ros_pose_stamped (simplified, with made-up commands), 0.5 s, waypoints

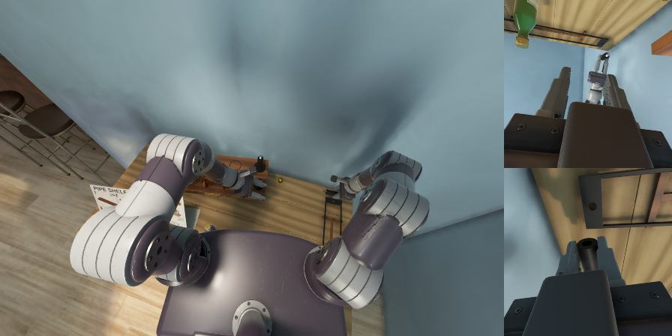R 455 -387 104, 16 15 -98, -98 11 -15, 26. L 346 -4 282, 7 -73 -68, 99 -1 10, 46. Base. Camera 12 5 974, 54 5 -84, 9 -100 0
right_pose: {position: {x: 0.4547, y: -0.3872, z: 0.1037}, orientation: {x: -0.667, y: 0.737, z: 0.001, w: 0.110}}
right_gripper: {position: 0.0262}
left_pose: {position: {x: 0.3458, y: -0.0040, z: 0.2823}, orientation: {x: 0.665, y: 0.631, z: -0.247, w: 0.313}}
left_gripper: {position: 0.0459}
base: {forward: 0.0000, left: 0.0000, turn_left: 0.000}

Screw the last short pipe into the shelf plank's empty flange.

right_pose: {position: {x: 0.3816, y: -0.2145, z: 0.1880}, orientation: {x: -0.667, y: 0.685, z: 0.190, w: 0.222}}
right_gripper: {position: 0.0129}
left_pose: {position: {x: 0.3530, y: -0.0402, z: 0.2694}, orientation: {x: 0.652, y: 0.650, z: -0.276, w: 0.276}}
base: {forward: 0.0001, left: 0.0000, turn_left: 0.000}
